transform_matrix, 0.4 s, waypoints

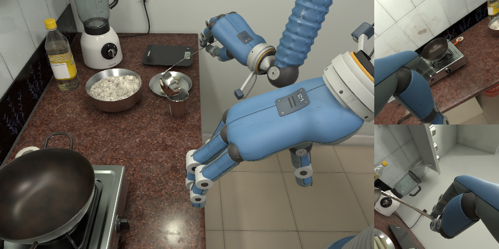R 762 -509 232, 35 -74 -57, 46 -39 79, 0, tips 27 60 197, 38 83 199, 7 84 198, -21 84 192. L 716 105 312, 0 0 -100, -100 0 0, 154, tips 27 17 196, 37 -167 198, 7 -168 200, -22 -169 194. Camera 829 437 749, 0 -73 -69, -100 -1 1
right matrix: 0.813 0.463 0.354 0.762 0.546 -0.394 -0.739 -0.509 -0.203 0.794 -0.573 0.232; gripper: 0.000; thumb: 0.027 0.060 0.197; index: 0.038 0.083 0.199; middle: 0.007 0.084 0.198; ring: -0.021 0.084 0.192
left matrix: 0.000 -1.000 -0.002 0.716 -1.000 0.000 0.001 0.105 -0.001 0.002 -1.000 0.312; gripper: 0.154; thumb: 0.027 0.017 0.196; index: 0.037 -0.167 0.198; middle: 0.007 -0.168 0.200; ring: -0.022 -0.169 0.194

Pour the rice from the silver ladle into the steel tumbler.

right matrix: 0.835 0.346 0.428 0.742 0.550 -0.548 -0.630 -0.524 0.016 0.762 -0.647 0.189; thumb: 0.028 0.081 0.189; index: 0.037 0.069 0.194; middle: 0.007 0.078 0.195; ring: -0.021 0.082 0.191
left matrix: 0.000 -1.000 -0.001 0.716 -1.000 0.000 0.001 0.105 -0.001 0.001 -1.000 0.312
